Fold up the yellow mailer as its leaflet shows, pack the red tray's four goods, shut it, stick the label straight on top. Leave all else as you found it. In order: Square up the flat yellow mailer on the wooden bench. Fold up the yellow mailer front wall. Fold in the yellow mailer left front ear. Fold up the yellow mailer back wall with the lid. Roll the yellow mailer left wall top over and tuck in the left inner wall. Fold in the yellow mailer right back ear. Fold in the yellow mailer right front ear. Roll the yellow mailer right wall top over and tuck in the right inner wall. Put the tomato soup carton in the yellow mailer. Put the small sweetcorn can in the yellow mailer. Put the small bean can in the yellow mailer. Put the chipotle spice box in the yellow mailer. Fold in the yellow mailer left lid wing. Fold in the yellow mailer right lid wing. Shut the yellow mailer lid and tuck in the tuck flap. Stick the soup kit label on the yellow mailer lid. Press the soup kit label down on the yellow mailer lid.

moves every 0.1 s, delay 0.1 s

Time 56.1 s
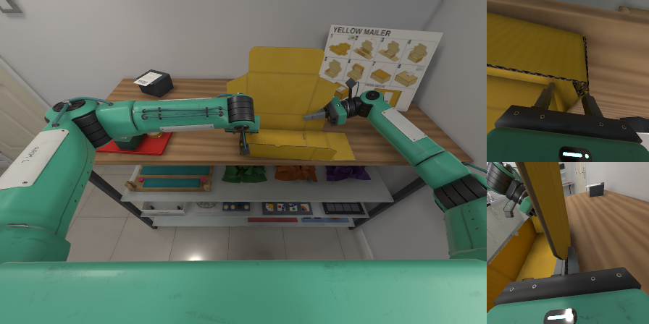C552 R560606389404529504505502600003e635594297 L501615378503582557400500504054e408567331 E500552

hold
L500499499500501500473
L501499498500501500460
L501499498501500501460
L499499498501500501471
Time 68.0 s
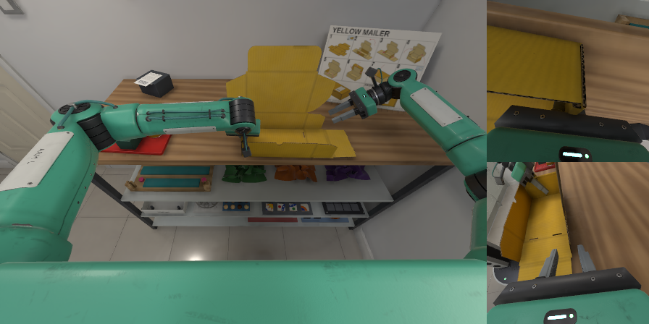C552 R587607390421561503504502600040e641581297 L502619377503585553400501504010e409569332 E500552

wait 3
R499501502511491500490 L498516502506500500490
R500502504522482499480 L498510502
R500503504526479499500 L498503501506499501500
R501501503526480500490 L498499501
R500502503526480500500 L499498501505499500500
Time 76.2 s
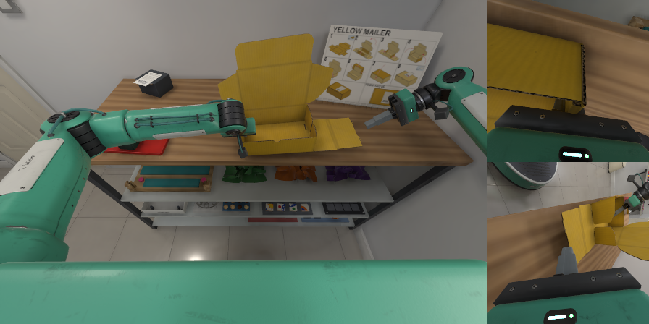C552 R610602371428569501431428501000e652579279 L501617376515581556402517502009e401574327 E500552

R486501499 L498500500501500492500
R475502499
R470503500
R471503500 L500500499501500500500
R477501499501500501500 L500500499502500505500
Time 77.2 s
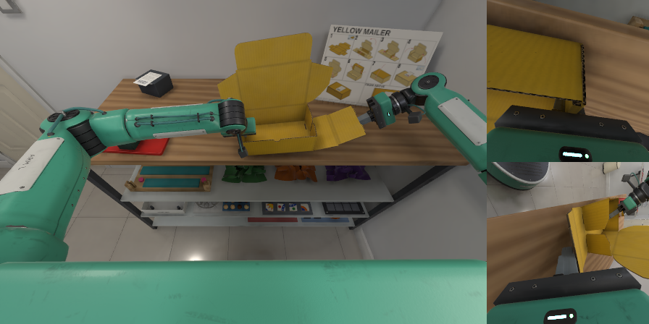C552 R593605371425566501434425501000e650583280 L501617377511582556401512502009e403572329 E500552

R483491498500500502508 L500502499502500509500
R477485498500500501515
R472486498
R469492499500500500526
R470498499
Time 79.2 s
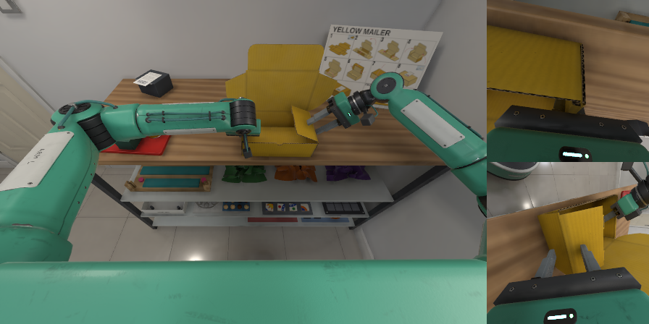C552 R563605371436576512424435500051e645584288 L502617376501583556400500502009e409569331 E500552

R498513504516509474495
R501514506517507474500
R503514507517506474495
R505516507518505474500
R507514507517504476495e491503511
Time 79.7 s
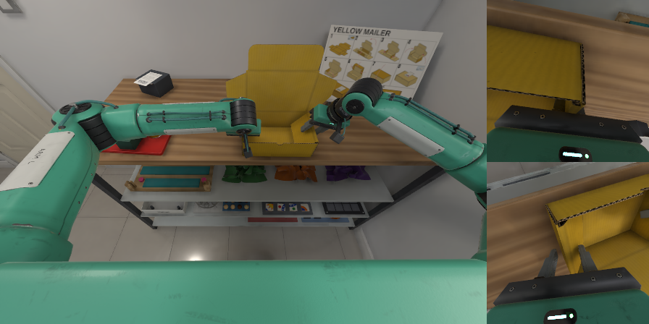C552 R562611373480588543403477500043e644581293 L502618377501583555400500502009e409569331 E500552

R507508504510502485500
R508501501504501494495
R510500500
R511499500500501498495
hold
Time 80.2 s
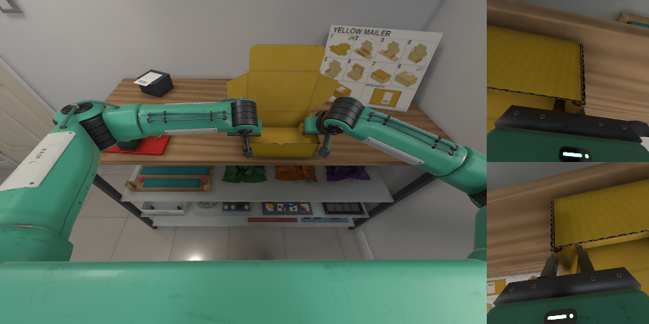C552 R565615375499582558400498500036e642582294 L503618376502583555400501502009e410570331 E500552

R508499501
R508499501500502498495
R508499501500502498495
hold
hold
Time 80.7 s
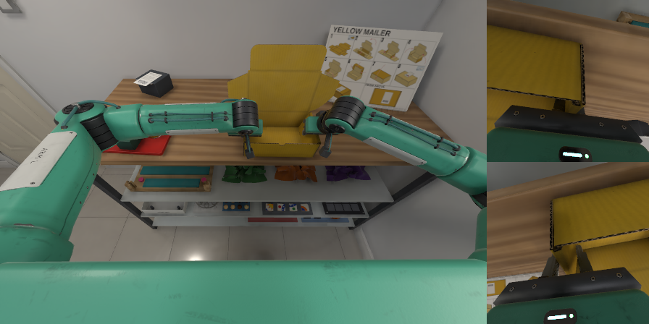C552 R565614375498582558400498500033e642582294 L503617376502583556400501502009e410569331 E500552

R508500501500501497495
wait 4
R509499501500502497495
hold
L493502501
R509500501
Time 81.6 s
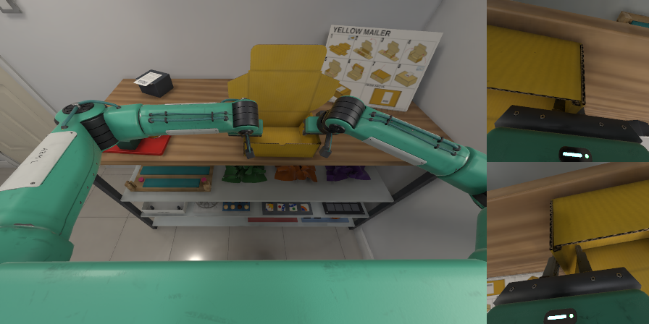C552 R565614375498582558400498499031e643582294 L504617376502583556400501502009e410569331 E500552

R509500501500502498504
hold
R509499501500502497504
hold
R510500501500502497504
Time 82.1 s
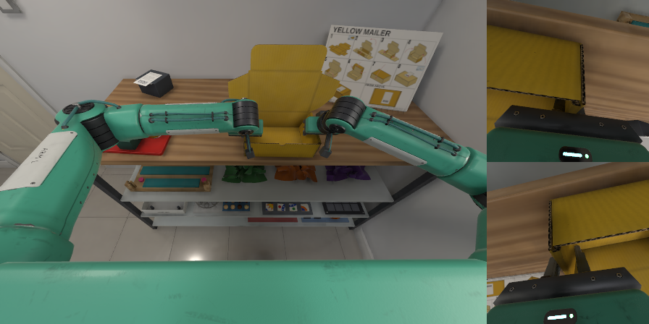C552 R564614375497582558400497499027e643582293 L504617376502583556400501502009e411569331 E500552

hold
R510500501500503496504
hold
R510500502500502497504
R510500502500502497500
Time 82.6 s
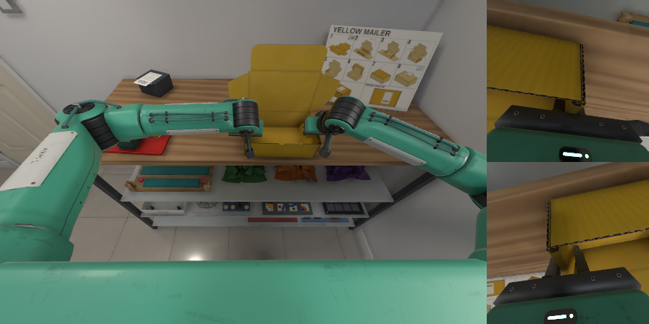C552 R564614375498582558400497500024e642582294 L504618376502583556400501502009e411569331 E500552

R511499501500502496504
hold
hold
hold
R509501501499502497504
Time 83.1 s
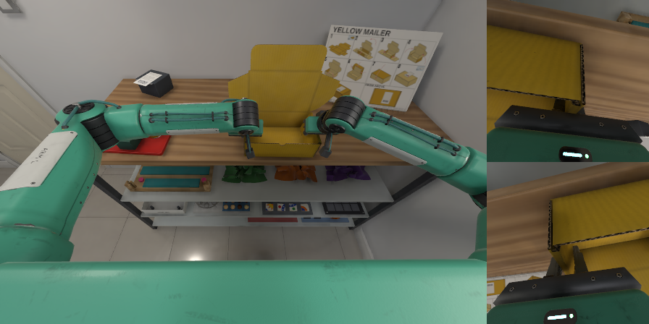C552 R565614375498582558400498499021e642582294 L504618376502583556400501502009e411569331 E500552

R507501501
R507501501500502498504
hold
R508500501500502497504
R508499501
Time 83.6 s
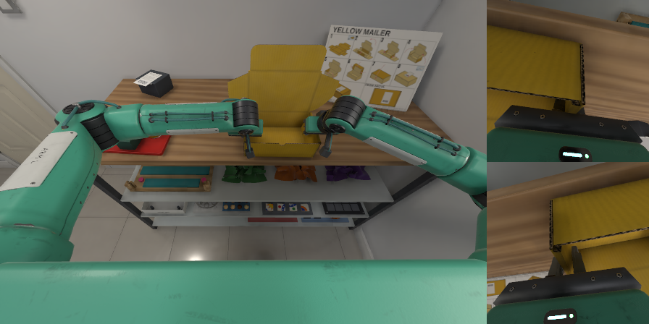C552 R565614375498582558400498500016e642582294 L504618376502583556400501502009e411570331 E500552

R508497501500501497504
R508495500500501498504
R508495500500502498504
hold
R507498501499501498504
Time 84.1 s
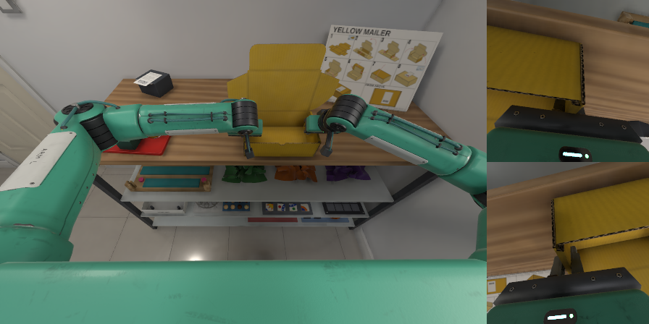C552 R565613375499582558400498500012e643581294 L504617376503583556400502502009e410570331 E500552

hold
hold
hold
R506500500500502497506
R504503500500503495500
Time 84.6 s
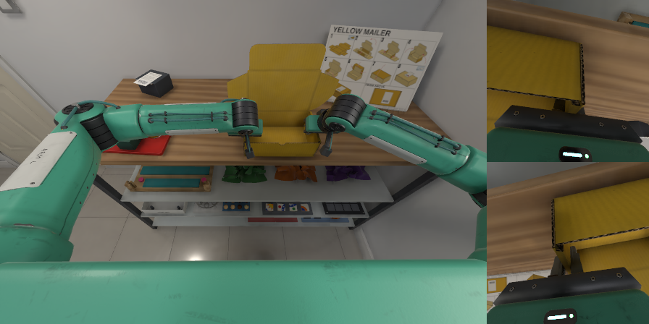C552 R565613375500582558400500500010e642581294 L504617376502583556400501502009e410570331 E500552

R503506500499503494500
R502508500499503494500
R502511500500502495500
R502514500500502496506
R503517499
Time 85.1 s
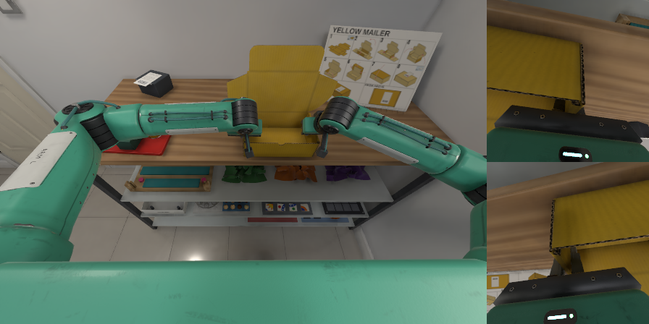C552 R565615376505581558400505502012e640582297 L503618376501584554400500502009e410570331 E500552

R503516500
R503516499
R503517499499502498506
R503520500
R503521500
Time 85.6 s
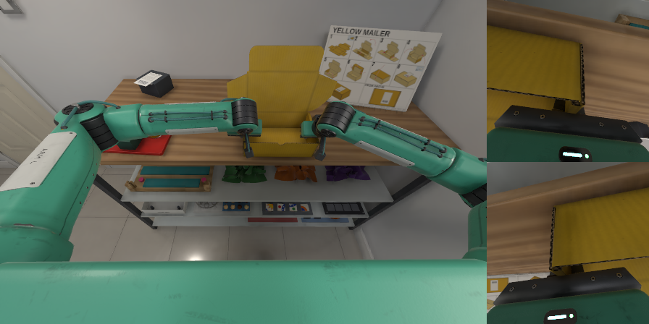C552 R565619376505582557400505502012e640584297 L503618377501584554400500502009e410570332 E500552

R503521501
R503520501502502497500
hold
hold
R502515501503501499490 L497499502505501500510
R502511501503501501500 L498498501505501500525
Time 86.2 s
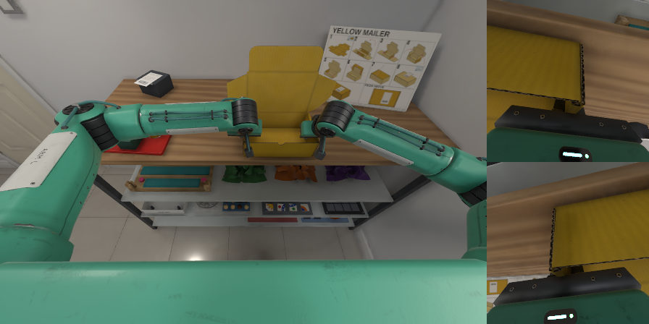C552 R565619376505583555400505502012e640584297 L503618377501584554400500501009e410570332 E500552

R501506501504500501500 L500498500
R500501501505500501500 L501496499
R500499501504500502500e504498496 L501487497501500500500
R500498501 L499476495
R500498501503499501500 L499463491498500500500e499477502
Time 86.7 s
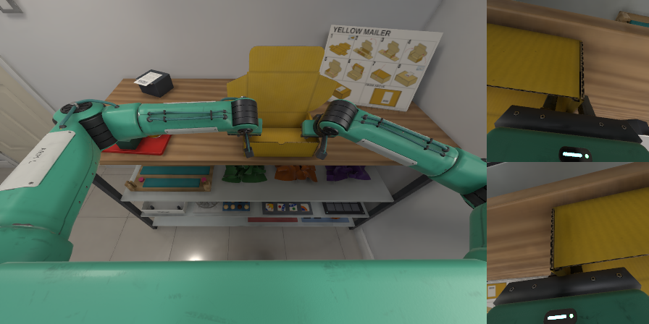C552 R565619375502583555400501502010e641583295 L503615376501583556400500502034e410568331 E500552

L498457489496500500500
R500499499501500500500 L499470492
hold
hold
L499500499
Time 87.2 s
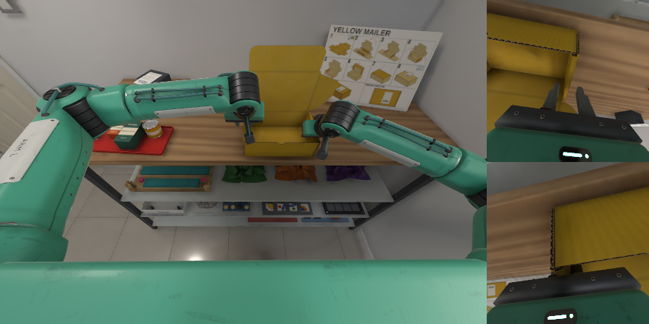C552 R565618375501582557400500501009e641583295 L503600372501585553400500502034e410560332 E500552

L498498499500499500504
L494494501498499500500
R499499501 L489490503495499500504
R499499505 L486488504494500500500
R499498510 L486487505494500500504
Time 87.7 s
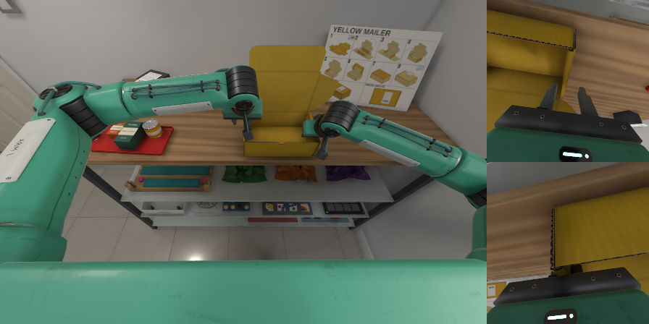C552 R565618375501582557400500501009e641583295 L500598373501587550400500501042e408559331 E500552

R499498517501499500500 L487487505494499500500
R499499522501498500500 L487487504494499500504
R499500520 L486487504495499500500
R499500514 L487488504495499500500
R499500507 L492492502
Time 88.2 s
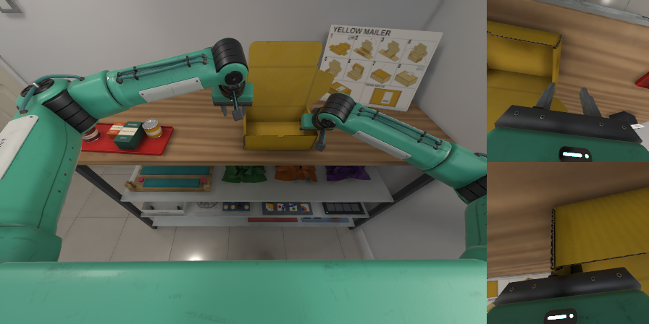C552 R565618384500582557400500499009e638583298 L493592376500592540400500500050e404556330 E500552

L497497500
hold
hold
R499500500501500500512 L480501499499501500500
R499498499501500500524 L461502499498501500504e467503487
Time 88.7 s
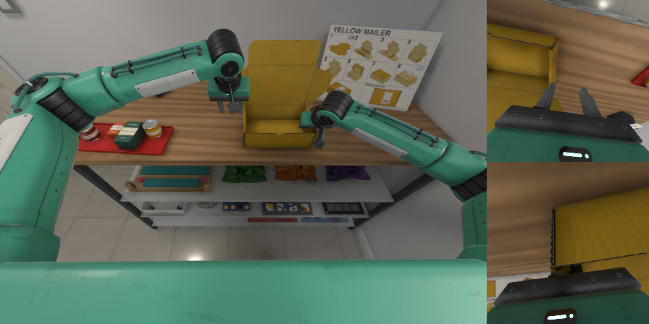C552 R565618387500582557400500499009e637584299 L492590377500593537400500499050e404555330 E500552

R499489495499499500500 L451503499e461502482
R500477491497499500500 L453503498499501500500e463502481
R503461486495500500500 L454502497498501500500
R506451481492501500500 L454502498498501500504
R516453479490500500500 L454503499498501500500
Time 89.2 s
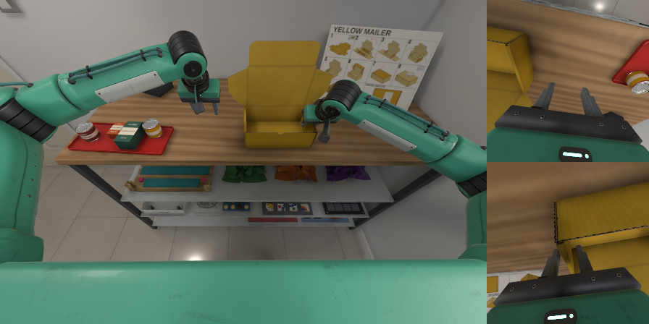C552 R565609383499585553400500499033e638579300 L468591376501594535400500501054e384556320 E500552

R526461479489500499500e511477493 L454503499498501501500
R531471482488498499500e512480490 L455502498
R530478488489493499505e510483491 L455502498499501500504
R525479496491483498500e506487495 L454503499498501500500
R521477503493474497500 L454503499498501500500
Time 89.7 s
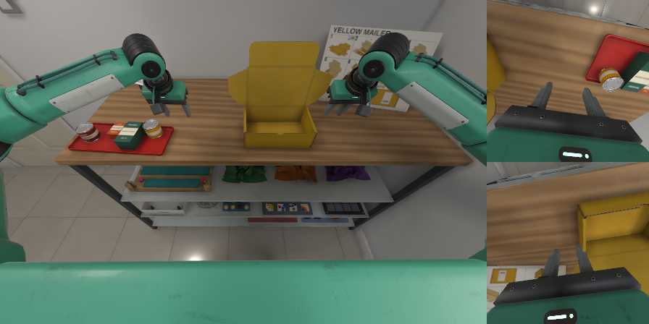C552 R578590374498593535400500494038e644568296 L444593376501595532400500503062e368558306 E500552

R517476509494470497500 L454503499498500500500
R514477512494469497506 L454503498498500500504e481498476
R512478513495469498500 L454503498498501500500
R511479512495469498500 L454502499499501501504
R511480512495469497500 L455502498498501501500
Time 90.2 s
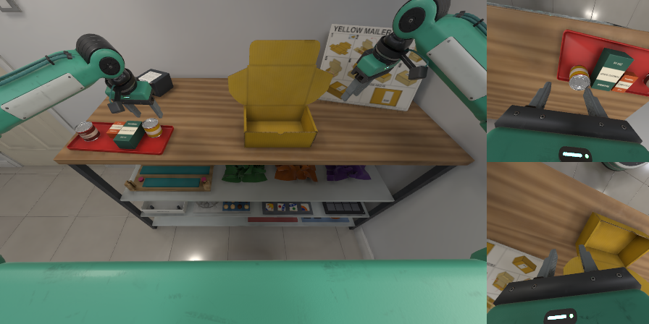C552 R587577379487597520417501444044e643562299 L419594376502596529400500505066e356558292 E500552

R510480512495469497500e486476518 L454503498498501500500
R511480512495469497500e487464514 L454503499e494497489
R511480510495471497500e487462511 L458502498499500500500
R507488506497482498500e489477509 L474501498
R503495502500493499500 L491499499
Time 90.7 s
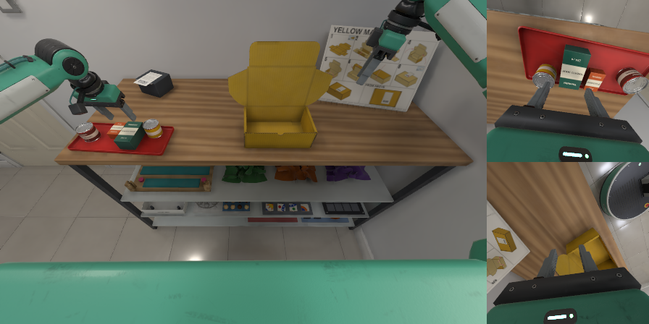C552 R593568386485599501462495408044e636549307 L395597376502597526400500506070e349558280 E500552

hold
hold
hold
hold
R500499499
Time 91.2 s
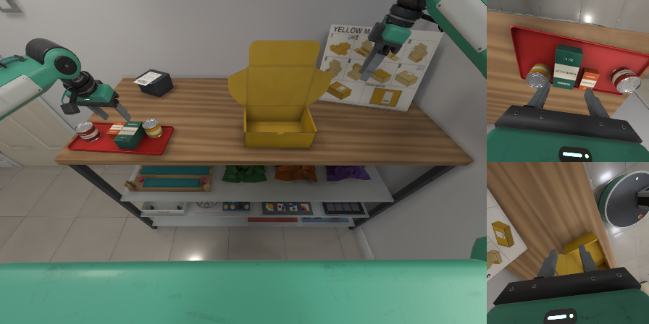C552 R594566387486599500467495406044e635546307 L392597376502597526400500506070e349558279 E500552

R501499499 L501499499
hold
R501499498
hold
hold
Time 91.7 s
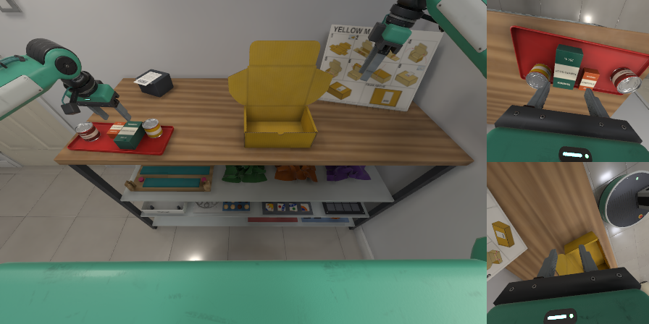C552 R594566387486599500467495406044e635546307 L392597376502597526400500506070e349558279 E500552

L505519499
L508538498
L506544498
L502536498500501500500
L501520498
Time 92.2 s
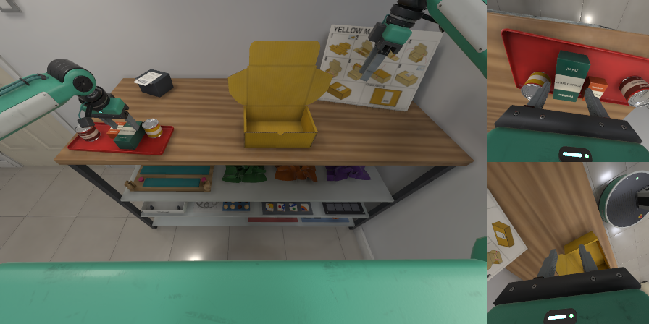C552 R594566387486599500467495406044e635546307 L394610376502597525400500506070e349562279 E500552

hold
L501499499
L500499499500500500460
L500499499500500500460
L500499499500500500460
